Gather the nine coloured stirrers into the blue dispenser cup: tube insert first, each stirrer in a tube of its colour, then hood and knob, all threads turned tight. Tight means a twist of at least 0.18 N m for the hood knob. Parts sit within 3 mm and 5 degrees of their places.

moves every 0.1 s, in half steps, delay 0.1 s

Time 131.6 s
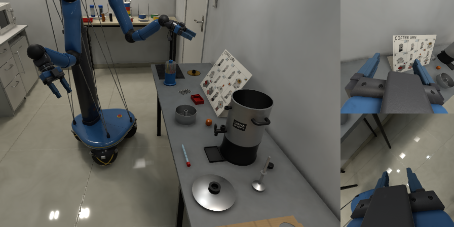C534 R378645490553581474455501411052e355631581 L539608643590536473473495404094e424626691

B514437545
B514436545
B515435545
B515435545
B514436545
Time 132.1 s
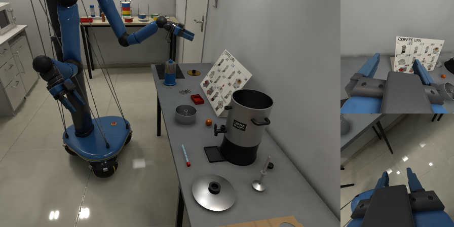C534 R407645460557581483471501404052e368631546 L539609639593536489490495401094e417626667

B514437544
B514437544
B514439543
B513441541
B512443539
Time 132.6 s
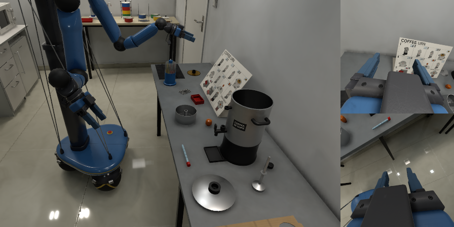C534 R435645439558581492485501401052e386631515 L539609635593536503505495400094e414626642

B511446538
B511449536
B510452533
B509456531
B508460528
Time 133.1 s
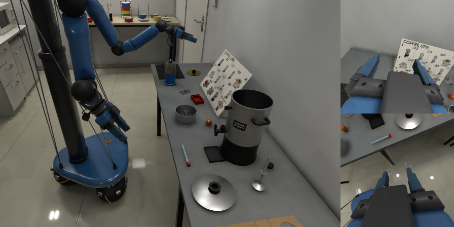C534 R463645423559581500499501400052e404631492 L540609632592536515519495402094e415626622

B508464525
B507468522
B505473519
B504478516
B503482512
